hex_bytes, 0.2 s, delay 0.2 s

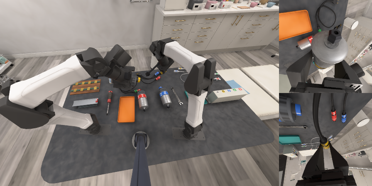R 176 482 539, 46 80 39, -57 -7 82, 21. L -99 393 377, 32 82 48, 17 -55 82, 65. Camera 635, 0 81 58, 100 0 0

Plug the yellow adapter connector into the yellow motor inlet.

77C80F6E36B18056EDDBB80080080080080080045F
